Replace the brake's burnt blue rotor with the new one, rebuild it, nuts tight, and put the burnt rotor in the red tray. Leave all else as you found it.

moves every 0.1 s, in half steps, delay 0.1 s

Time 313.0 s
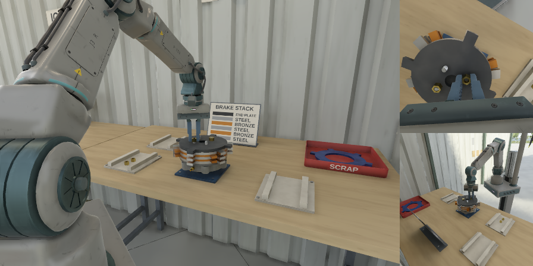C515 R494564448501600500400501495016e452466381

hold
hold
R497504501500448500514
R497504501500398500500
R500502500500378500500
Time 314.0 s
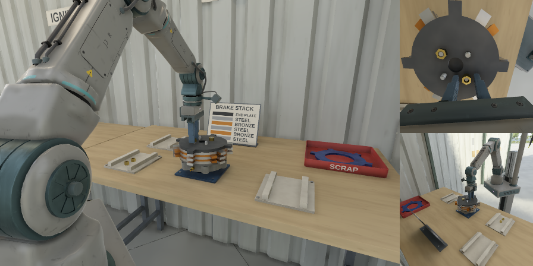C515 R493564449500600500492500400030e463464377

R498500499500380500500
R500500500500380500500
R501500498500378500500
R501500498500378500500
R500500500500380500500
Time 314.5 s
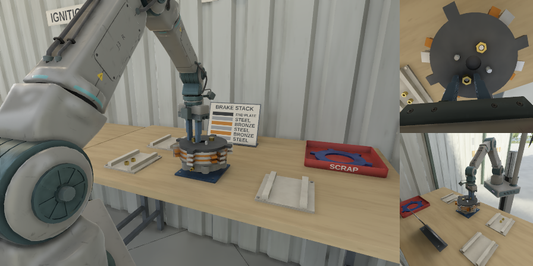C515 R493564448500600500580500441030e470464374

R500498500501380498500
R500498500501380498500
R501498498500380500500
R500500500498380499500
R500500500498378499500
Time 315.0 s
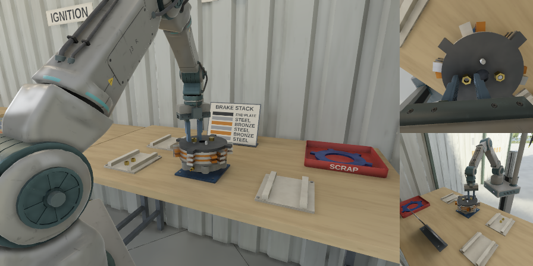C515 R493564448500600500589500546030e479465371

R500500500500378500500
R501500498500380500500
R501500498500380500500
R498500499500382500500
R500500500500398500500
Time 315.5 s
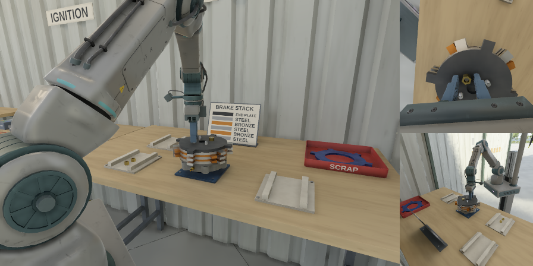C515 R493564448500600500485500599030e490469369

R501498498500420500470
R500498500500454500500
R500500500500484500500
hold
R500500500500508500500
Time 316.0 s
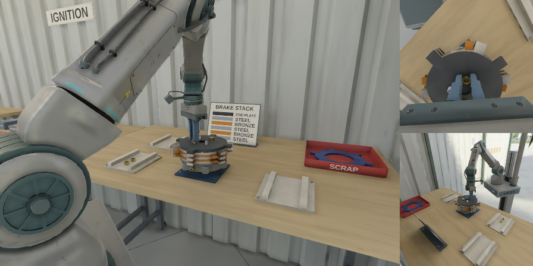C515 R493564448500600500449500586016e493470368

R500500500500550500500
R500500500502596501500
R500500500500616500500
R500500500500620500500
R501500498500622500500
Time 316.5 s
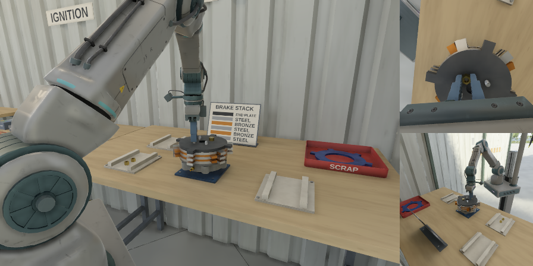C515 R493564448500600500516500599016e488468369

R501500498500622500500
R501500498500620500500
R500500500500620500500
R500500500500620500500
R500500500500620500500
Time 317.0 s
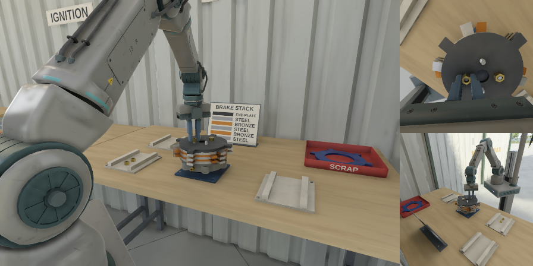C515 R493564448500600500599500517016e477465372

R501500498500622500500
R501500498502622501500
R501500498502620501500
R499500497499620502500
R498500499499620502500
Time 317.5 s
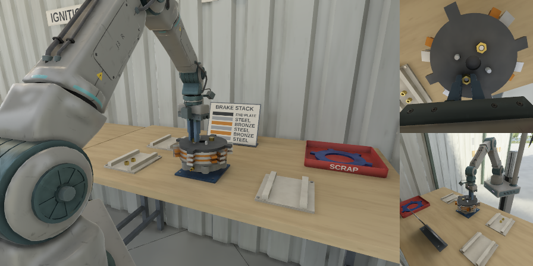C515 R493564448500600500558500418016e469464374

R498500499500620500500
R499502497500622500500
R499502497499622502500
R499502497499620502500
R499502497500620500500
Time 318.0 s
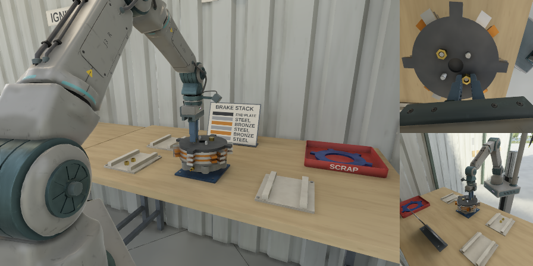C515 R494564448500600500461500408016e462464377

R499502497500620500500
R499502497500612500500
R499502497500572500500
hold
R499502497500504500500
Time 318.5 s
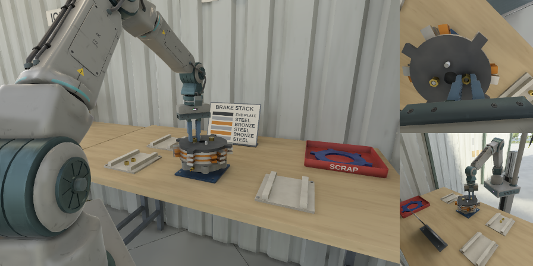C515 R494564448500600500404500471016e454466380

hold
R499502497500490500514
R499502497500448500500
R499500497500404500500
R502498501500382500500
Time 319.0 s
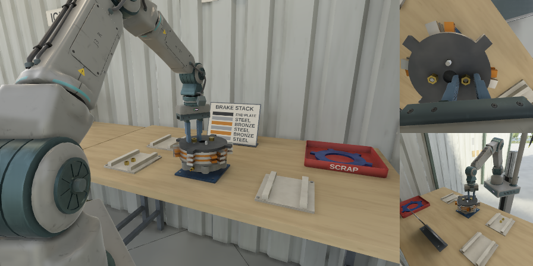C515 R493564448500600500420500440030e457465379

R502500501500378500500
R499500502500380500500
R500498500500380500500
R500498500500378500500
R500500500500378500500
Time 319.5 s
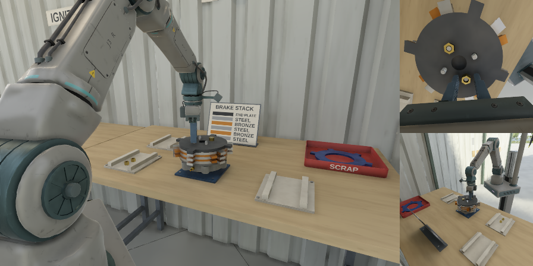C515 R493564448500600500509500400030e464464376

R500500500500380500500
R501500498501380498500
R501500498501380498500
R500500500500380500500
R500500500498380499500
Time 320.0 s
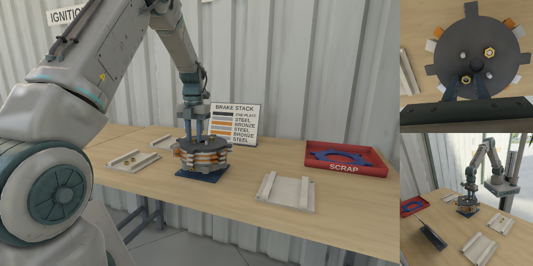C515 R493564448500600500597500476030e474464373

R500500500498378499500
R500498500500378500500
R500500500500380500500
R501500498500380500500
R500500500500380500500
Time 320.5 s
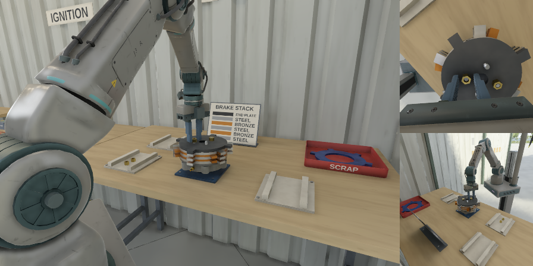C515 R493564448500600500563500577030e483466370

R500500500500380500500
R500500500501380498500
R500500500501380498500
R500500500500382500500
R500500500500396500500
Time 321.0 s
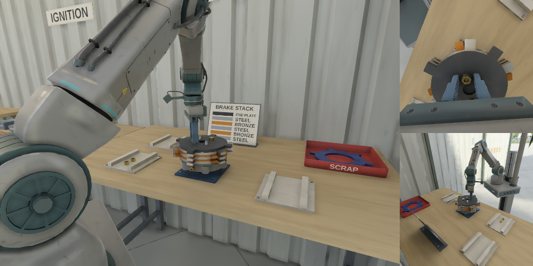C515 R493564448500600500468500595030e490469368

R501500498500418500470
R501500498500454500500
R500500500
hold
R500500500500508500500
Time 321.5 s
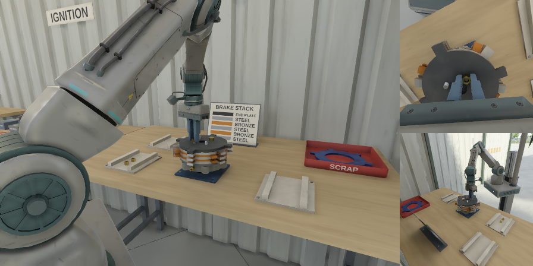C515 R493564448500600500427500568016e496471367

R500500500500550500500
R500500500500596500500
R500502500500616500500
R501502498500620500500
R501502498500622500500
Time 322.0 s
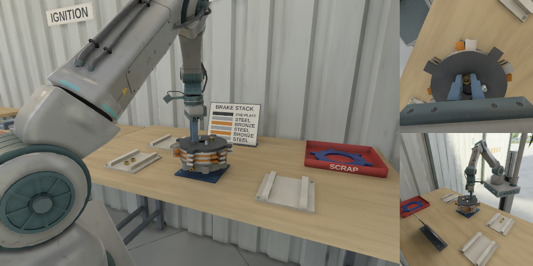C515 R493564448500600500499500600016e489468369

R501502498499622502500
R501502498499620502500
R501502498500620500500
R501502498500620500500
R501502498499620502500
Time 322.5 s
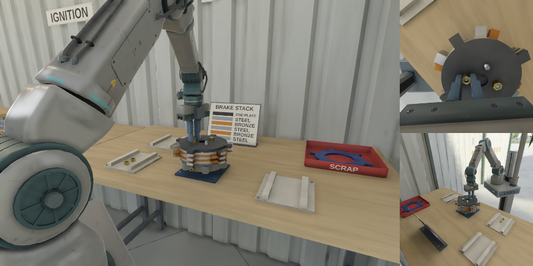C515 R493564448500600500590500544016e479465371

R499502497499622502500
R499502497499622502500
R499502497499620502500
R499502497499620502500
R499502497499620502500
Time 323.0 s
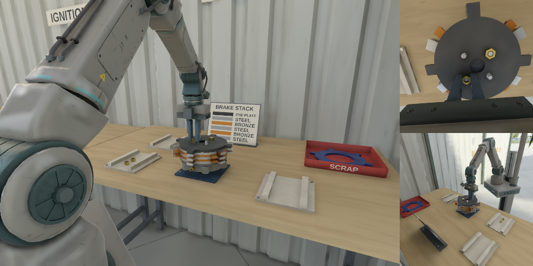C515 R493564448500600500578500438016e471464374

R499502497500620500500
R499502497500622500500
R499502497499622502500
R499502497499620502500
R499502497499620502500
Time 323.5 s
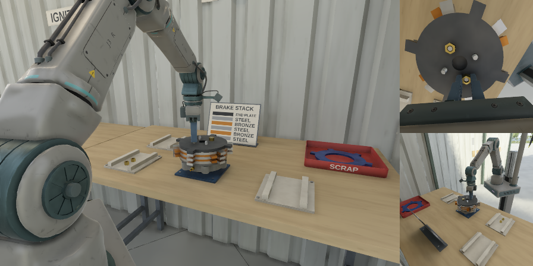C515 R494564448500600500489500401016e464464376

R499502497500620500500
R499502497500612500500
R499502497500572500500
hold
hold
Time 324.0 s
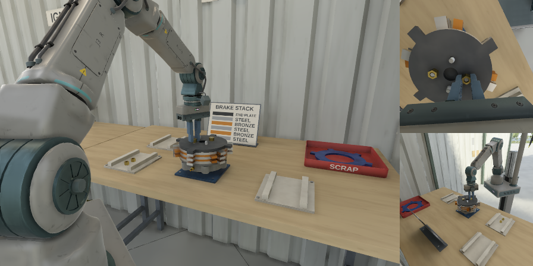C515 R494564448501600500416501446016e456465379

hold
R499502497499450502514
R499502497500400500500
R499502497500378500500
R500498500500376500500
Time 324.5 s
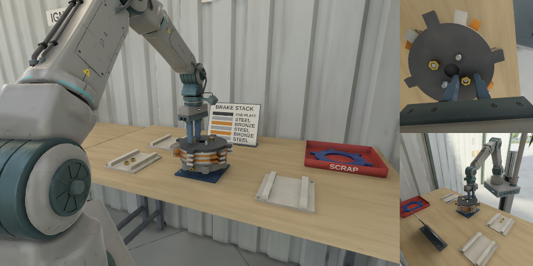C515 R494565448500600500449500414030e459464378

R499500502498378499500
R500500500498380499500
R500500500500380500500
R502500501500378500500
R500500500500378500500
